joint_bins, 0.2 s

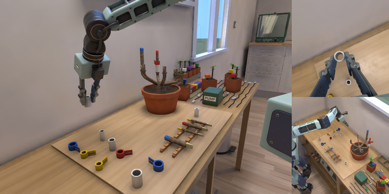R joints 5 74 66 87 79 -56 73, 632 348 153, 47 14 -87, 28 -96 0, 27. Torso joints 423. Camera -50 416 376, 86 -38 -33, -42 -91 -4

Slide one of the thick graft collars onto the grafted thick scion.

144 119 134 134 136 125 119 45 129
